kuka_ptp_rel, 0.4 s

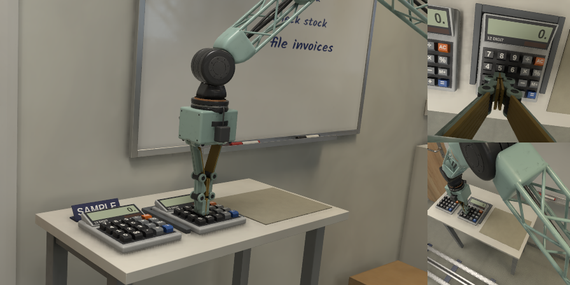R joints 22 59 75 0 47 68, 907 -362 852, 0 0 -100, -100 0 0, 0. Torso joints 152. Base. Camera 1763 560 1248, -68 -71 -19, -73 68 8

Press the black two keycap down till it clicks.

PTP_REL {A1 0.15, A2 -1.28, A3 0.18, A4 0.01, A5 1.01, A6 -0.16}
